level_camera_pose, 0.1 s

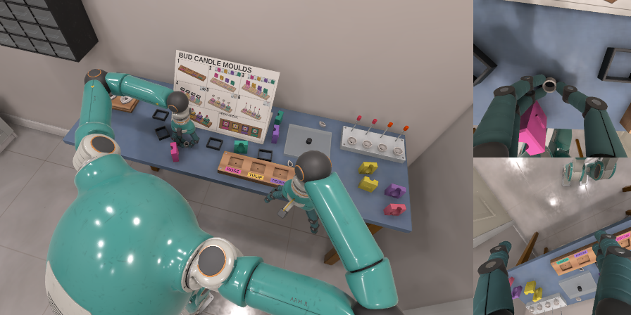R 171 718 301, 0 100 0, -76 0 64, 126, tips 0 -75 146, 12 74 147, -12 74 147. L -175 911 673, 1 100 1, 97 -1 -25, 14, tips 0 14 145, 12 -18 147, -12 -16 147. Base. Camera 929, 2 83 56, 100 -3 0
R543680325500600500424500564126t500500500i500500500m500500500 L456728418501600501597499475014t500500500i500500500m500500500 B500500500

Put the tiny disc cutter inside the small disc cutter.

L456727418501600501597499475000t500494499i500504499m500505499
